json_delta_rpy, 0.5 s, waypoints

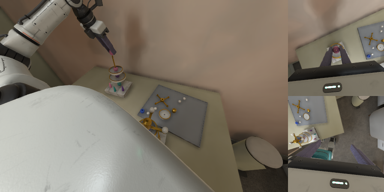R 325 -181 474, 0 0 -100, 0 -100 0, 128. L 403 601 308, 43 6 -90, 15 -99 1, 30. Base. Head 45 49. Camera 126 55 562, 47 46 -75, 70 -71 0

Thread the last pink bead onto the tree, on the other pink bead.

{"right": {"position": {"x": 0.1, "y": -0.3, "z": -0.1}}, "left": {"position": {"x": 0.5, "y": 6.2, "z": -3.4}, "rotation": {"roll": 0.5, "pitch": 0.1, "yaw": 0.6}, "grip": 0.17}, "base": {"forward": 0.1, "left": 0.0, "turn_left": 0.0}}
